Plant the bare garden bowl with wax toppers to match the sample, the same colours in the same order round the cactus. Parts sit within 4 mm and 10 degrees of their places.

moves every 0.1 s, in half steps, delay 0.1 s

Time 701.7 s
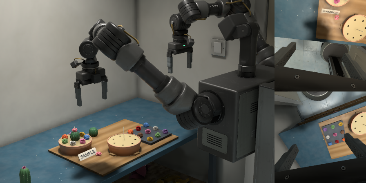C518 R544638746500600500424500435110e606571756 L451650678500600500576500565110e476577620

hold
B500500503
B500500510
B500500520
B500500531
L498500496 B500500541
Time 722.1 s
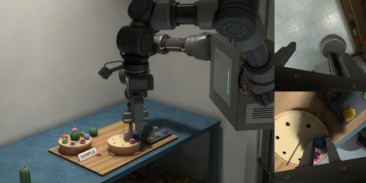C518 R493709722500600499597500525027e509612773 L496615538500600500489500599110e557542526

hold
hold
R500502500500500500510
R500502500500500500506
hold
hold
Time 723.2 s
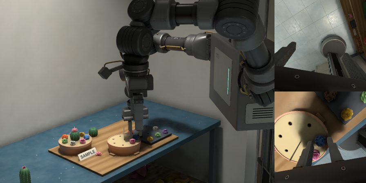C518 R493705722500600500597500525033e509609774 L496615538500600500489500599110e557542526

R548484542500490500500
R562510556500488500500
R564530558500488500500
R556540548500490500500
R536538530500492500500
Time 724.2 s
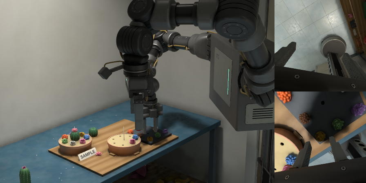C518 R509708737500600500593501538044e524612789 L496615538500600500489500599110e557542526

R502520500
R500540500
R500546500
R500536500500498500480
R502522500
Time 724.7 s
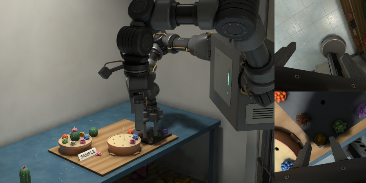C518 R509715737500600500593500538044e524615788 L496615538500600500489500599110e557542526

R500510500500500500500
hold
hold
hold
hold
hold
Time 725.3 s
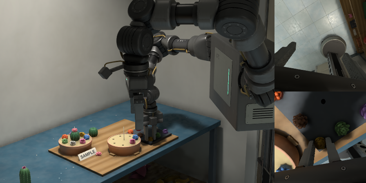C518 R509718737500600500592500538027e523617787 L496615538500600500489500599110e557542526

R500484500
R496468498e496474500
R482454494e490464496
R464446490e484468488
R444440486e478464486
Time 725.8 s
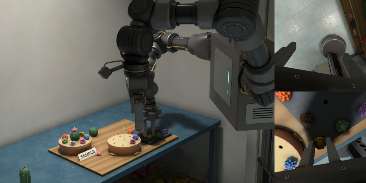C518 R507711736500600500592500538027e523613787 L496615538500600500489500599110e557542526

R430436484
R424440482
R430452482
R446474486
R462492492
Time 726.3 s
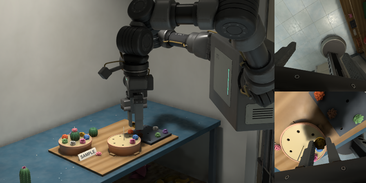C518 R490697732500600500592500538027e516604782 L496615538500600500489500599110e557542526

R480502496
hold
hold
hold
hold
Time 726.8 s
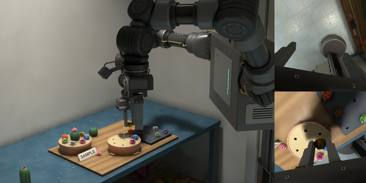C518 R486697731500600500592500538027e513604779 L496615538500600500489500599110e557542526

R500518500
R500538502
R500548502
R500542500
R500530500
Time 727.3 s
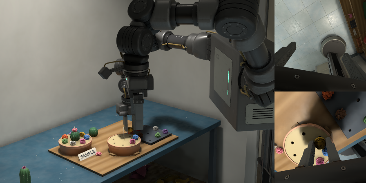C518 R486704731500600500592500538027e513607779 L496615538500600500489500599110e557542526

R502520500
R500516500
R500514500
R500510500
hold
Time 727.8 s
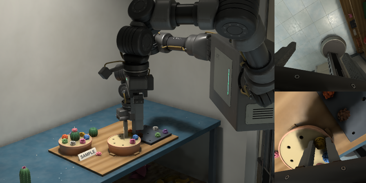C518 R486709731500600500592500538027e512611778 L496615538500600500489500599110e557542526

hold
R500500500500500500507
hold
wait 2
R500498500
R500488500
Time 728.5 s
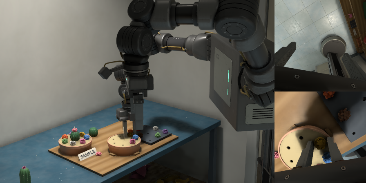C518 R486709731500600500592500538034e512611778 L496615538500600500489500599110e557542526

R502476500e500478502
R504464502e506474506
R510458506500498500511e512474512
R526462516500490500500
R544470526500482500500
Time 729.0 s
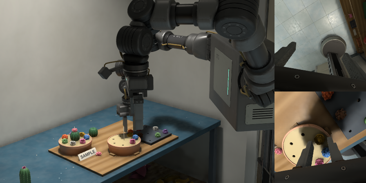C518 R487703732500600500592500538039e513607779 L496615538500600500489500599110e557542526

R560482538500472500500
R570488544500464500500
R576496546500460500500
R576502546500460500500
R576508546502460500500
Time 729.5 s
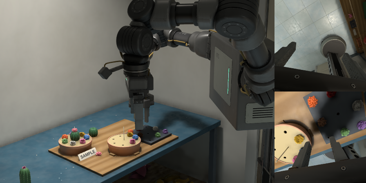C518 R502698741499600500580501561045e527605790 L496615538500600500489500599110e557542526

R576512546502460498500
R572518544500462498500
R570522544500460500500
R562528538500460500500
R552530532500462500500
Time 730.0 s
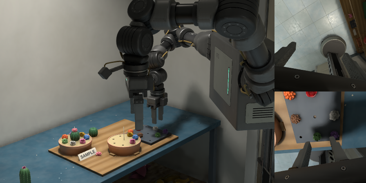C518 R520702752500600500554500584045e546609801 L496615538500600500489500599110e557542526

R534530522500466500500
R518526512500474500500
R506516504500484500500
hold
R500500498500500500500
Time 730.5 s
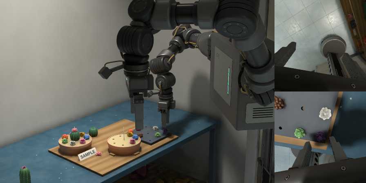C518 R528708758500600500530500595045e555611804 L496615538500600500489500599110e557542526

hold
hold
R500520500
R502542500
R502546500
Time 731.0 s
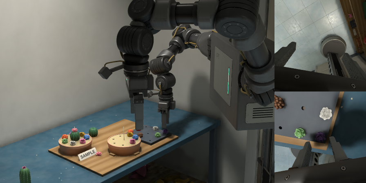C518 R528710757500600500530500595045e554611804 L496615538500600500489500599110e557542526

R500536500500500500479
R500520500
R500510500
hold
hold
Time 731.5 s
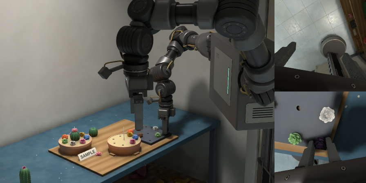C518 R528717757500600500530500595027e552614803 L496615538500600500489500599110e557542526

hold
hold
hold
hold
R500488500
R498470498
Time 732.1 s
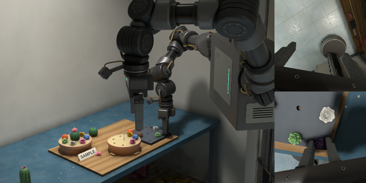C518 R528717757500600500530500595027e552614803 L496615538500600500489500599110e557542526

R484452492
R466444484
R442444472
R424450464
R410456457
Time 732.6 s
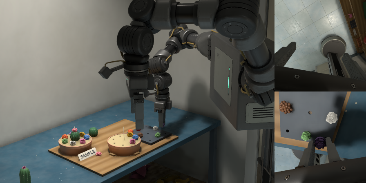C518 R520705753500600500530500595027e544610800 L496615538500600500489500599110e557542526

R408464457e412480457
R406470455e416478454
R406476455e418478448
R406480453
R406484455
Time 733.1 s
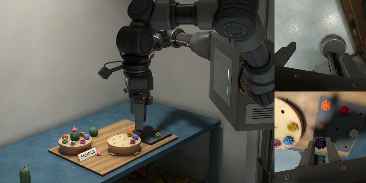C518 R499697743500600500530500595027e527606791 L496615538500600500489500599110e557542526

R410490457e434480444
R418496462e440478442
R438504472e456488456
R460510480
R480506490
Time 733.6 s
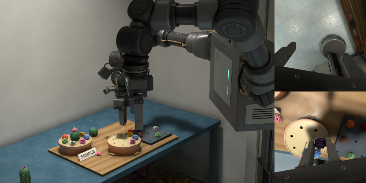C518 R478696733500600500530500595027e511602777 L496615538500600500489500599110e557542526

hold
hold
hold
R500500500
R500510500
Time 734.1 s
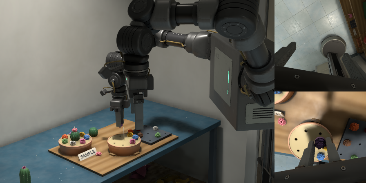C518 R475696732500600500530500595027e510602775 L496615538500600500489500599110e557542526

R502528502
R502542502
R502546502
R500538500
R500526500
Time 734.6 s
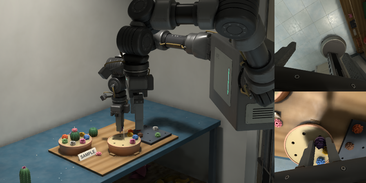C518 R475703732500600500530500595027e509606774 L496615538500600500489500599110e557542526

R500518500
R500514500
R502512500
hold
hold
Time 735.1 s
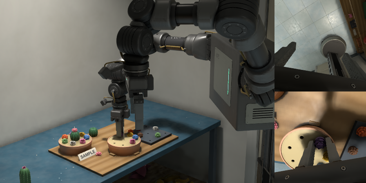C518 R475709732500600500530500595027e508610773 L496615538500600500489500599110e557542526

hold
R500500502500500500510
R500500502500500500506
hold
hold
R500492500
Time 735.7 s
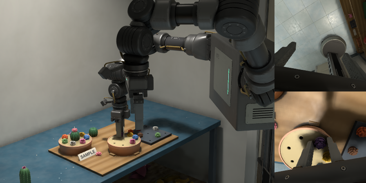C518 R475709732500600500530500595033e508610773 L496615538500600500489500599110e557542526

R500474498
R500458500500498500511
R502450502500496500500
R508458516500492500500
R516476536500488500500e526480526
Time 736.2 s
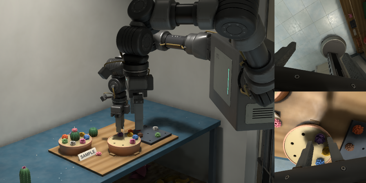C518 R475702732500600500529500596041e510606775 L496615538500600500489500599110e557542526

R526500562500486500500e540488540
R534516580500484500500e554504552
R536524586500486500500e560510556 L500498502
R538532584500486500500
R528534564500486500500
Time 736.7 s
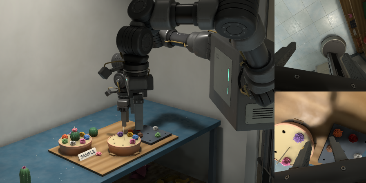C518 R482702748500600500518500598044e520605786 L496615538500600500489500599110e557542526

R520534542500488500500
R510524522500492500500
hold
R500502502
hold
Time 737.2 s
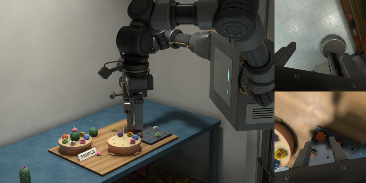C518 R486708758500600500509500600044e527608791 L496615538500600500489500599110e557542526

hold
R502522500
R504542500
R502546500
R500536500502500500480
R500522502
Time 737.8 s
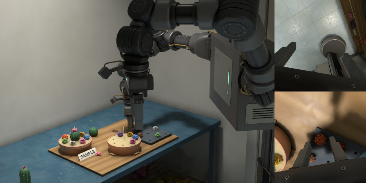C518 R486716758500600500509500600044e525612789 L496615538500600500489500599110e557542526

R502510500500500500500
hold
hold
hold
hold
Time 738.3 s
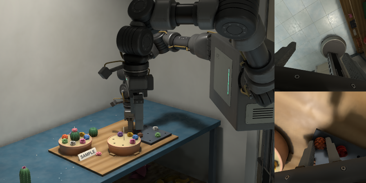C518 R487718758500600500509500600027e525612789 L496615538500600500489500599110e557542526

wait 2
R500484500
R498466498
R490444484
R482434466
R468434442
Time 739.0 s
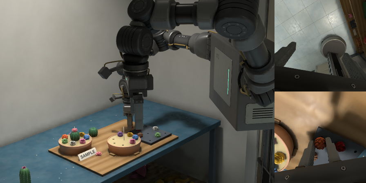C518 R485710756500600500509500600027e526610790 L496615538500600500489500599110e557542526

R458440426e446464456
R451450412
R449460408
R451474408
R454484416
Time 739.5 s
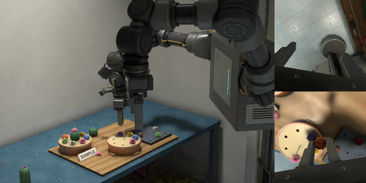C518 R474697736500600500509500600027e513602778 L496615538500600500489500599110e557542526

R464498436
R476508458
R488508480
R496504494
hold
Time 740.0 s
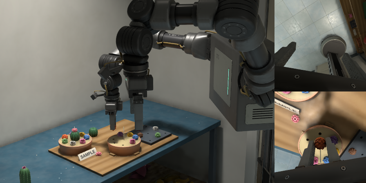C518 R468697724500600500509500600027e503602766 L495615538500600500489500599110e557542526

R502500500
hold
R500510500
R500528502
R500542502
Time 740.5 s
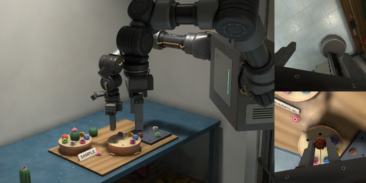C518 R468699724500600500509500600027e503604766 L496615538500600500489500599110e557542526

R500544500
R500536500
R500526500
R500518500
R500516500
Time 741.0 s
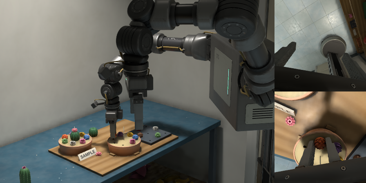C518 R468707724500600500509500600027e502609765 L496615538500600500489500599110e557542526

R500512500
hold
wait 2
R500500500500500500507
hold
hold
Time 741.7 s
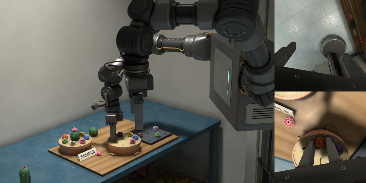C518 R468709724500600500509500600027e502610764 L496615538500600500489500599110e557542526

hold
R500490500
R502474500e498478504
R506448502500502500511
R512426506500508500500
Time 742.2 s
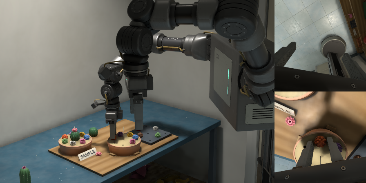C518 R468706724500600500509500600040e502608765 L495615538500600500489500599110e557542526

R532418514500512500500
R558424526500516500500
R580446536500520500500e550454554
R596476545500520498500e558468560
R604506547500520498500e562496562
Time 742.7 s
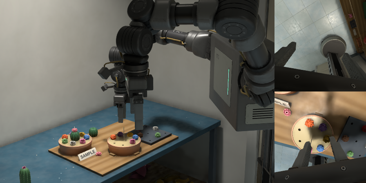C518 R480689730499600500522500598045e510597775 L496615538500600500489500599110e557542526

R604528545500520498500e564522564
R598538543500520500500
R596548543500520498500
R592554541500520498500
R584558536500520500500
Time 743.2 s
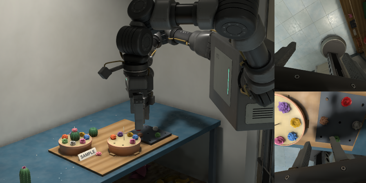C518 R506697741500600500539500592045e526602790 L496615538500600500489500599110e557542526

R568554530500518500500
R546544520500514500500
R526530512500510500500
hold
hold
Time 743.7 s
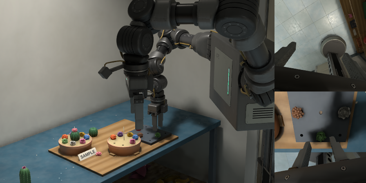C518 R519708747500600500550500586045e537609797 L496615538500600500489500599110e557542526

hold
hold
R500522500
R502542500
R502548500
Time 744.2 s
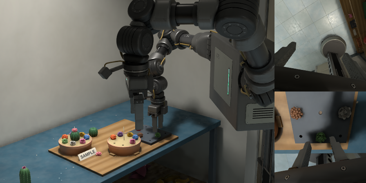C518 R519711747500600500550500586045e537610797 L496615538500600500489500599110e557542526

R500536500500500500479
R498520500
R500508500
R500502500
hold
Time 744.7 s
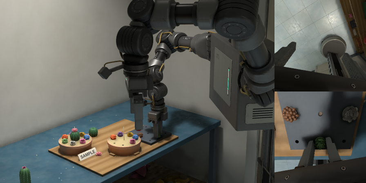C518 R519717747500600500550500586026e535614795 L496615538500600500489500599110e557542526

hold
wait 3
R500486500
R496470496
R480452486
R462446474
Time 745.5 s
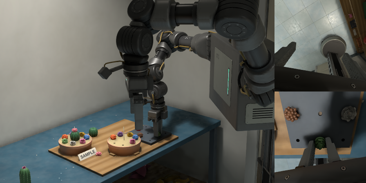C518 R518715747500600500550500586026e535613796 L496615538500600500489500599110e557542526

R444438462
R432436454e440458460 Le500500500
R426436450
R424438448
R424444448
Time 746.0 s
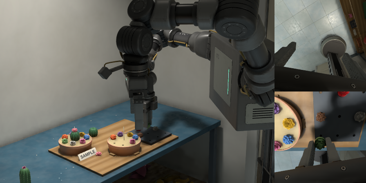C518 R505700737500600500550500586026e524604788 L496615538500600500489500599110e557542526

R422448446
R418454444
R416460444e444454430
R416478442e444458424
R416494444e448476426
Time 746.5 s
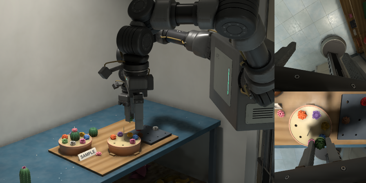C518 R485687723500600500550500586026e509595773 L496615538500600500489500599110e557542526

R434526456e456510438
R452548468
R474554484
R490546496e490538490
R498528502e498528502
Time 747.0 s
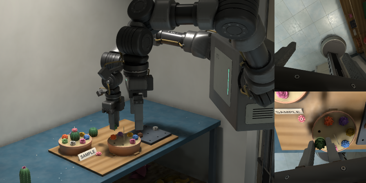C518 R469694713501600501550499586026e498598758 L495615538500600500489500599110e557542526

hold
hold
hold
hold
R502518500
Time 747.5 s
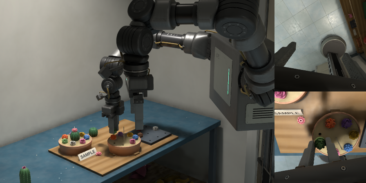C518 R469697713500600500550500586026e499600758 L496615538500600500489500599110e557542526

R502538500
R502546500
R498540500
R500532498
R500522498
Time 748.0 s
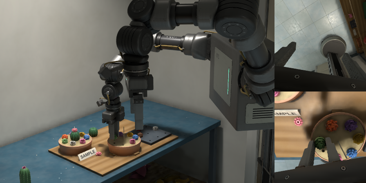C518 R469705713500600500550500586026e497606757 L496615538500600500489500599110e557542526

R500516500
R500514500
R502510500
hold
hold
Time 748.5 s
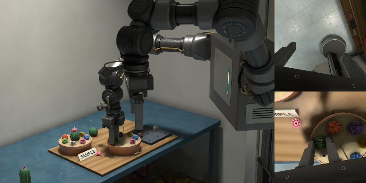C518 R469709713500600500550500586026e497608756 L496615538500600500489500599110e557542526

R500500500500500500507
hold
hold
hold
R500490500
R500470500
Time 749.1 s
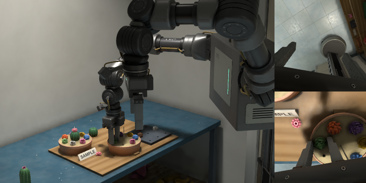C518 R469709713500600500550500586033e497608756 L496615538500600500489500599110e557542526

R502442502500500500511
R504416504
R514404516e520434526
R530402534
R550422554
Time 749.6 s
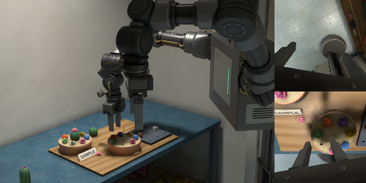C518 R471691715500600500550500586044e500598760 L495615538500600500489500599110e557542526

R564446572
R572476584
R575496590
R576514586
R576524584
